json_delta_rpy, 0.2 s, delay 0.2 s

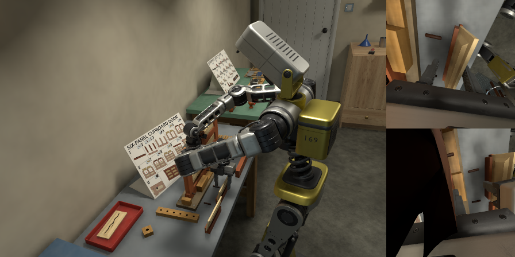R 437 104 122, -4 -4 -100, -98 -20 5, 12. L 300 100 56, -3 16 -99, -98 -18 0, 51. Base. Camera -253 991 947, 54 -69 -48, -81 -57 -9

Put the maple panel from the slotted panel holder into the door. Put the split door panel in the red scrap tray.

{"right": {"position": {"x": -0.3, "y": 0.2, "z": -5.0}, "grip": 0.00}, "left": {"position": {"x": -0.2, "y": 0.1, "z": -5.8}}}
